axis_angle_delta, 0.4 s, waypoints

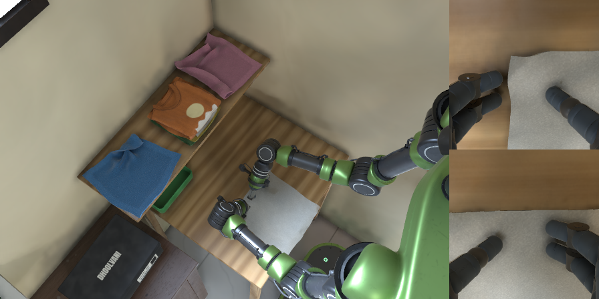R 512 -60 818, -1 0 -100, 6 -100 0, 40, tips 0 -29 145, 12 28 147, -12 28 146. L 505 86 817, 0 -1 -100, -14 -99 1, 40, tips 0 29 146, 12 -28 146, -12 -28 147. Base. Camera 187 497 2493, 29 -34 -90, -81 -58 -4

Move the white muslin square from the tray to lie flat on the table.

right position: 0.2 -0.3 -0.1; rotation: 0.74 -0.47 0.48 0.1; gripper: 4.1; thumb: 0.0 0.0 0.0; index: 0.0 0.1 0.0; middle: 0.0 0.0 0.0
left position: 0.2 -0.2 -0.2; rotation: 0.97 -0.19 0.16 0.4; gripper: 4.1; thumb: 0.0 0.0 0.1; index: 0.0 0.0 0.0; middle: 0.0 0.0 0.0
base: 0.0 0.0 0.0
